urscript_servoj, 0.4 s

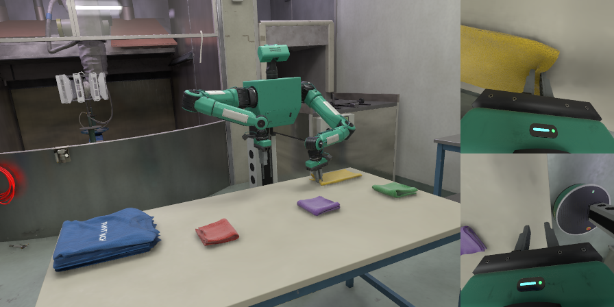R joints 103 67 -123 126 -98 70 -28, 439 -323 950, -1 1 -100, -100 6 1, 30. L joints 54 7 -79 82 51 -99 69, 533 -36 816, 0 16 -99, -4 -99 -16, 11. Torso joints 702. Base. Camera 1783 -1113 1383, -89 40 -23, 43 90 -7
servoj([1.7912, 1.1613, -2.1424, 2.1943, -1.7135, 1.2190, -0.4827]) # right
rq_move(185) # right
servoj([0.9500, 0.1200, -1.3769, 1.4337, 0.8933, -1.7304, 1.2060]) # left
rq_move(230) # left
set_torso([0.702])
set_base([0.000, 0.000, 0.0000])

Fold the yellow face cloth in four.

servoj([1.7930, 1.1615, -2.1418, 2.1962, -1.7127, 1.2209, -0.4813]) # right
servoj([0.9567, 0.1636, -1.3609, 1.4906, 0.9263, -1.7070, 1.2089]) # left
rq_move(239) # left
set_base([0.000, 0.000, 0.0001])
